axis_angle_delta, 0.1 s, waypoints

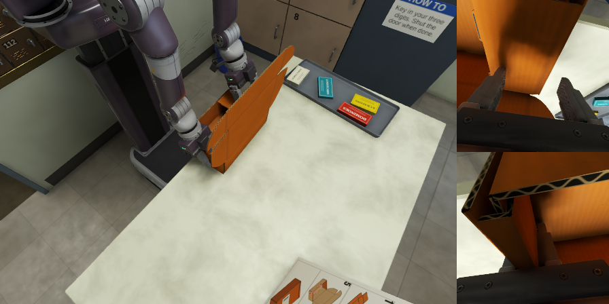R 471 -123 823, 41 1 -91, -3 100 0, 17. L 461 117 900, 44 1 -90, -3 100 0, 78. Base. Camera 758 -379 1519, -32 39 -86, 79 61 -1

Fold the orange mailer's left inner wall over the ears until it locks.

right position: 0.1 0.1 -0.6; rotation: -0.18 -0.98 0.00 1.4; gripper: 1.0
left position: 0.2 -0.5 -1.7; rotation: 0.94 -0.12 0.31 0.1; gripper: 7.3
base: 0.0 0.0 0.0
